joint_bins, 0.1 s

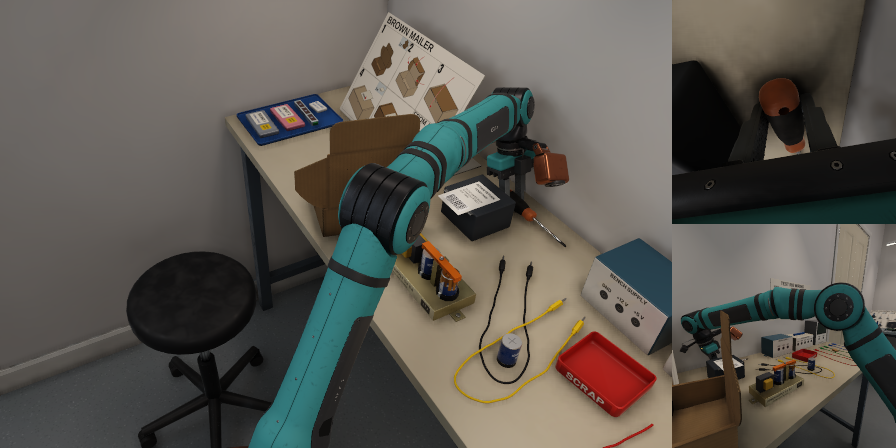R joints -51 33 69 -15 85 118, 664 649 819, 12 -26 -96, 90 43 0, 33. Base. Camera 160 -434 1703, 6 76 -65, 100 -8 0

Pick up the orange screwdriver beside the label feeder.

128 128 128 128 128 128 71 128 128 128
